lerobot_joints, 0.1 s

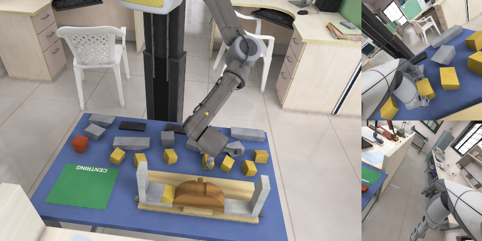R joints 44 106 -33 122 -93 60 -140, 488 -376 495, 0 0 -100, 100 0 0, 104, tips 9 -10 133, 25 112 135, 7 113 135, -11 113 131. L joints 31 49 -44 66 84 -101 -145, 485 476 34, 0 0 -100, 93 38 0, 42, tips 14 -21 134, 26 -80 136, 7 -80 135, -11 -44 64. Torso joints 906. Base. Camera 1141 606 799, -70 -27 -66, -39 92 4
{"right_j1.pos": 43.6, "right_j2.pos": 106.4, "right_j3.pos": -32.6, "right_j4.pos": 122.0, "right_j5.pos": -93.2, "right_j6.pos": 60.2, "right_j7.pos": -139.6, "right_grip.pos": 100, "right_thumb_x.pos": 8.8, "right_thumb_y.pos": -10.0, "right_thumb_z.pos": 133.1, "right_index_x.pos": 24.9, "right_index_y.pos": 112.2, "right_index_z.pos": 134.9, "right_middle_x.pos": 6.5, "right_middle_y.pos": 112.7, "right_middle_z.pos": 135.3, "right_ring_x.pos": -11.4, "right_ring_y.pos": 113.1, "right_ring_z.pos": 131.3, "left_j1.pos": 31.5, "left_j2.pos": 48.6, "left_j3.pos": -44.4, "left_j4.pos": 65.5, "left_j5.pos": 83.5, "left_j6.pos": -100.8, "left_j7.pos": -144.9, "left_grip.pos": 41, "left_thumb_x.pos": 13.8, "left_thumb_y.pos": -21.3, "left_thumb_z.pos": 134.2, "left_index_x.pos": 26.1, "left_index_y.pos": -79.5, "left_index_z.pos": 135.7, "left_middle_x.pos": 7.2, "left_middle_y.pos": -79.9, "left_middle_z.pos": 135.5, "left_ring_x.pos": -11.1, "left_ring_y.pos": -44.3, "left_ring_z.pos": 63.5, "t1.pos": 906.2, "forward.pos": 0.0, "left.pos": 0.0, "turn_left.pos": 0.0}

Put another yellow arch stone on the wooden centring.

{"right_j1.pos": 43.6, "right_j2.pos": 106.5, "right_j3.pos": -32.6, "right_j4.pos": 122.0, "right_j5.pos": -93.2, "right_j6.pos": 60.1, "right_j7.pos": -139.6, "right_grip.pos": 100, "right_thumb_x.pos": 8.8, "right_thumb_y.pos": -9.9, "right_thumb_z.pos": 133.1, "right_index_x.pos": 24.9, "right_index_y.pos": 112.2, "right_index_z.pos": 134.9, "right_middle_x.pos": 6.5, "right_middle_y.pos": 112.7, "right_middle_z.pos": 135.4, "right_ring_x.pos": -11.4, "right_ring_y.pos": 113.0, "right_ring_z.pos": 131.4, "left_j1.pos": 31.2, "left_j2.pos": 49.9, "left_j3.pos": -43.5, "left_j4.pos": 68.0, "left_j5.pos": 84.4, "left_j6.pos": -101.7, "left_j7.pos": -143.1, "left_grip.pos": 26, "left_thumb_x.pos": 15.7, "left_thumb_y.pos": -45.2, "left_thumb_z.pos": 128.2, "left_index_x.pos": 24.7, "left_index_y.pos": -67.1, "left_index_z.pos": 133.4, "left_middle_x.pos": 6.6, "left_middle_y.pos": -68.2, "left_middle_z.pos": 132.3, "left_ring_x.pos": -11.1, "left_ring_y.pos": -45.3, "left_ring_z.pos": 60.5, "t1.pos": 906.3, "forward.pos": 0.1, "left.pos": 0.0, "turn_left.pos": 0.0}
